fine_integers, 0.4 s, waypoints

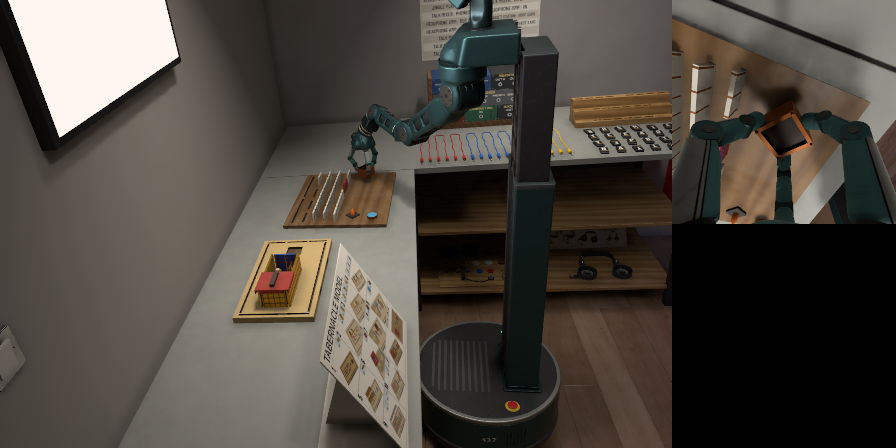R 459 -459 66, 0 0 -100, -99 15 0, 51, tips 0 -35 152, 27 16 152, -31 18 152. Base. Camera 107 1624 992, 21 -85 -48, -98 -17 -11
45868,-45923,6629,20493,-23761,36,5147,0,-3462,15226,2710,1565,15154,-3135,1810,15211,0,0,0

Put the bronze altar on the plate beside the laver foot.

46396,-44573,8896,20620,-23699,-39,3680,0,-2150,14846,1410,865,14754,-1632,508,14611,26,0,7
